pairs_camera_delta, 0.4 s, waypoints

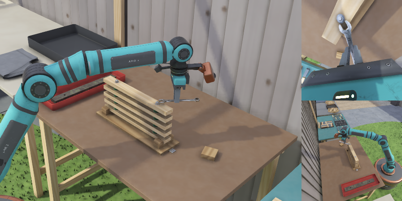R 109 -8 1661, -3 86 52, -8 -52 85, 13. Camera 1052, 3 -86 -51

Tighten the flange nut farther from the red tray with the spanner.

position x=-14 y=+4 z=-4 grip=-7
